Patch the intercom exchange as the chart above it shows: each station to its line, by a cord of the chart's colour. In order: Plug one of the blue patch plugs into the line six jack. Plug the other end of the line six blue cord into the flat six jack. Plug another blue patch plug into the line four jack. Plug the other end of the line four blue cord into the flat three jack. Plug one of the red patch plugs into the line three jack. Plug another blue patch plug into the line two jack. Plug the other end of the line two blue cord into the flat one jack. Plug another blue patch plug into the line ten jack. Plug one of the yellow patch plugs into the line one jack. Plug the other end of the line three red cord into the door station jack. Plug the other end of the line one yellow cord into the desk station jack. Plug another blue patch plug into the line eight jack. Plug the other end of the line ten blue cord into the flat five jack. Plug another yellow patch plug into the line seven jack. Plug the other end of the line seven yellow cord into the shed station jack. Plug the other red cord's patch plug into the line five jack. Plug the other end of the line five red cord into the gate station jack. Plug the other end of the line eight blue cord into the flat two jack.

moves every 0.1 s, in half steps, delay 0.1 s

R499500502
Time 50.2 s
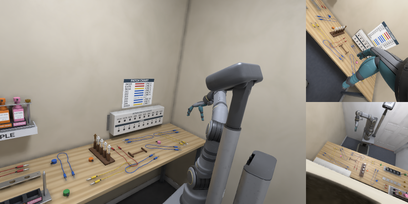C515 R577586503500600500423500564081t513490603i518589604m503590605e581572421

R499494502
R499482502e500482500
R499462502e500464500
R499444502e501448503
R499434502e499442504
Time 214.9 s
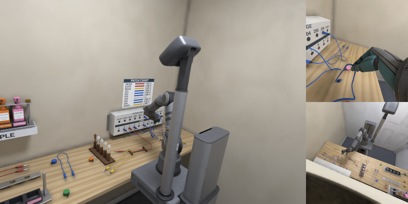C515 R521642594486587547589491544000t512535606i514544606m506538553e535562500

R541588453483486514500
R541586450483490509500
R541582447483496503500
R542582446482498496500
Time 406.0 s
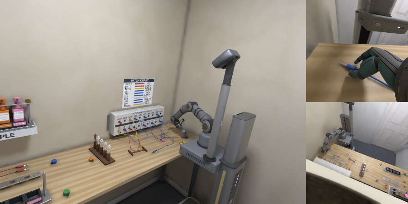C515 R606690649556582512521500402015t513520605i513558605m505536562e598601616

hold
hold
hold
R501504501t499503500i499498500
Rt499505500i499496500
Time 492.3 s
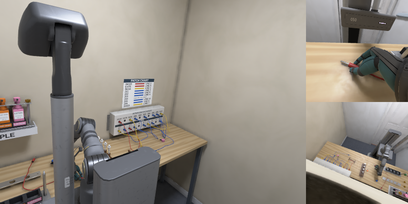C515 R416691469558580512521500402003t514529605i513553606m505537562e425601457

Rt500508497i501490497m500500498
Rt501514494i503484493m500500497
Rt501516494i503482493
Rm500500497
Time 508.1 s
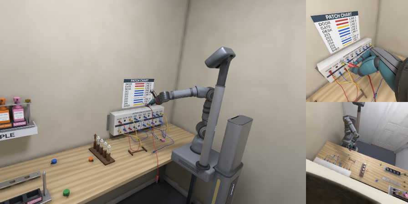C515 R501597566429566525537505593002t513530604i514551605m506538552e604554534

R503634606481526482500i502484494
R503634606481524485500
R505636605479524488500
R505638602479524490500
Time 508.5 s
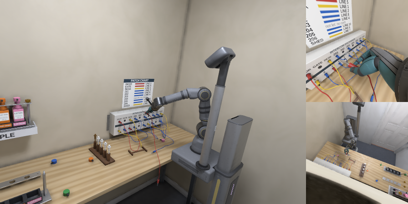C515 R502618582440575527550509586002t514530604i513551605m506538552e592555537

R505638602479522493500e409538531
R503638600479522496500
R500638600480522498500
R495634601483522500500
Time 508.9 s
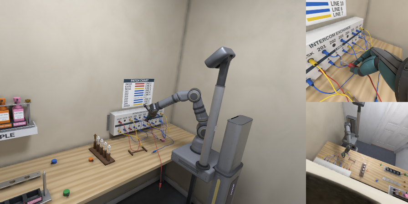C515 R502640597446581525561516578002t514530604i513551605m506538552e578560542

R483624601486520503500
R473606597490516507500
R465582585493512510500
R460560573
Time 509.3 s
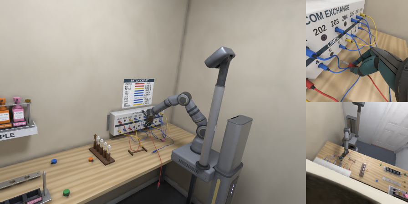C515 R500660613449582524569522569002t514530604i513551605m506538552e564571550

R463538556
R468522542
R479512524
hold
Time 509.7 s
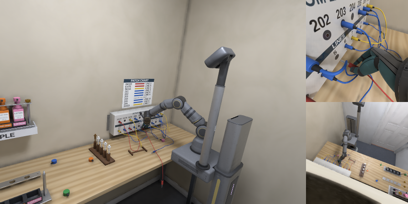C515 R495668622447581525570526566002t514530604i513551605m506538552e558581557

Rt502512496i502489496
Rt502508498i501493498
Rm500500501
Rt501508498
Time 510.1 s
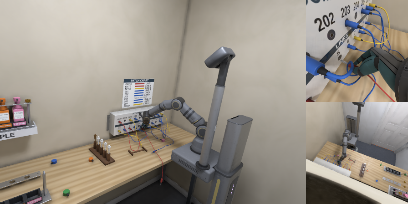C515 R493668624447581525570526567002t514530605i513551605m506538552e557583558

hold
hold
R500498500
hold
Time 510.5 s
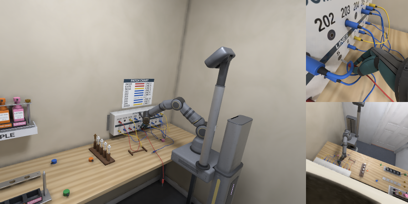C515 R493668624447581525570526567002t515530605i513551605m506538553e557583558

hold
R500498500
hold
hold
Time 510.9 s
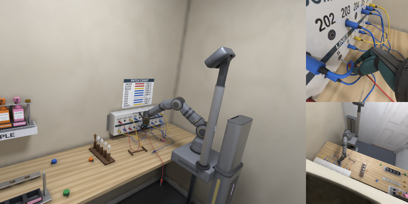C515 R493668624447581525570526567002t515530605i513551605m506538553e557583558

hold
hold
hold
hold
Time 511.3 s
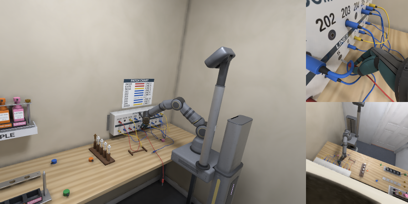C515 R493668624447581525570526567002t515530605i513551605m506538553e557582558

hold
hold
Rt499508498
hold
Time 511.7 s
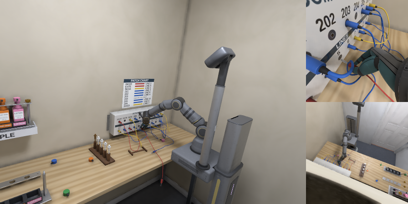C515 R493668624447581525570526567002t515530605i513551605m506538553e557582558

hold
hold
hold
R507498510499490499500
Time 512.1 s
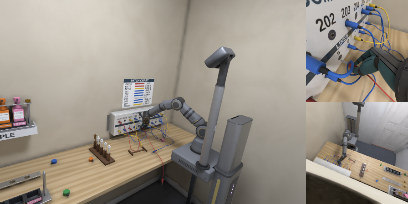C515 R493668624447581525570526567002t514530605i513551605m506538553e557582558

R512498520497482497500
R510498524497482497500
R503500520497488497500
R493500516
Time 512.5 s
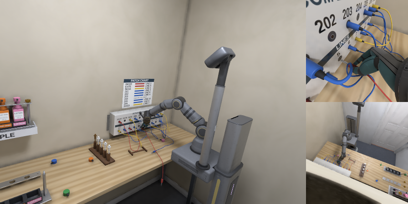C515 R494668626446582521566526571002t514530605i513551605m506538553e559582560

R489500514
R489500514
R490498513
R493500510
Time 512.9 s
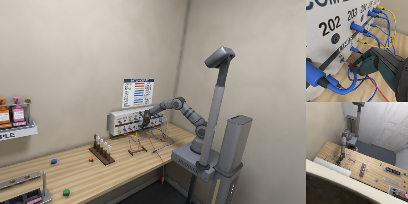C515 R493668628446582519564526572002t514530605i513551605m506538553e559583562

R494500509
R494498509
R494498509t500510497i501491497
R492498509t501511496i502489497
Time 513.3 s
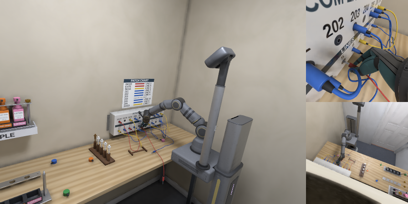C515 R492668629447582519565526572002t513530605i513551605m506538553e558584563

R492500509t501513496i502487496
R492500509t502514495i502486495
R493500510t503516494i503484494
Rt504517493i503482493
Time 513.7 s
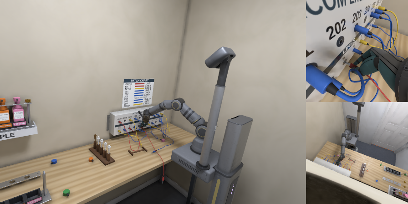C515 R491668630447582519565526572002t511530605i513551606m506538553e558585564

hold
hold
Rm500500499
hold
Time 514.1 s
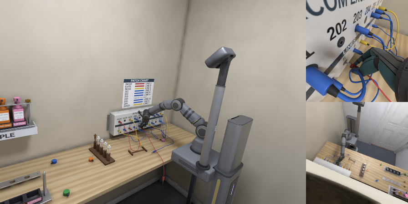C515 R491668630447582519565526572001t510531604i513551605m506538553e558586564

R494500506
hold
hold
hold
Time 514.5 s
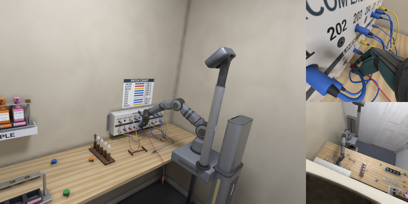C515 R491668630447582519565526572001t510531604i513551605m506538552e558586564

hold
hold
hold
R493500507t505520493i504480492
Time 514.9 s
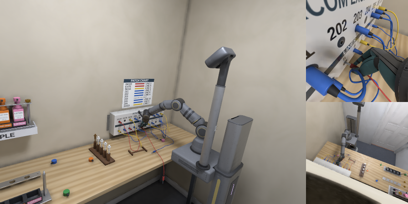C515 R491668630447582519565526572001t510531604i513551605m506538552e558586564

Rt505522492i504478491
R492500509t505522491
R492500509
R490500510i504478490
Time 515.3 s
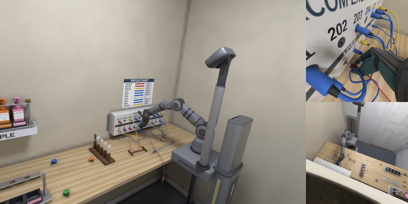C515 R491668630447583519565526572001t509531604i513551606m506538552e558586564

R490500510
hold
hold
hold
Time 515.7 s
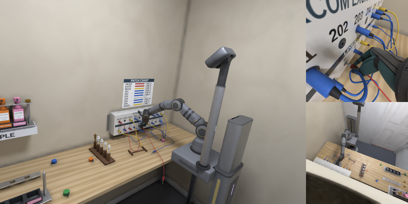C515 R491668630447583519565525572000t508531604i513550605m506538552e558586564

hold
R499502504500500500500
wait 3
R500500503
hold
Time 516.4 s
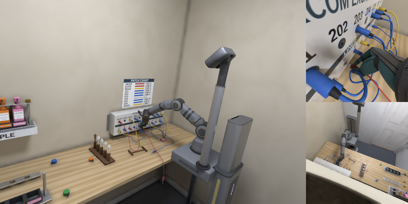C515 R491668630447583519565525571001t508530604i513550605m506538552e558586564

hold
hold
R500500503
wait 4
Rt506521492i503481492m500500501
Rt505510496i502491496m500499504
Rt504496499i499503499m500499507
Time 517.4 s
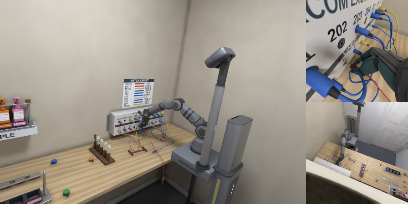C515 R491668630447583519565525572001t509530604i515550605m506537553e558585564

R500500503500500500500t503490500i498509500m500500507
Rt503490500i498510500m500500505
Rt502492501i499507501m500500502
Rt500497500i499502500m499500502
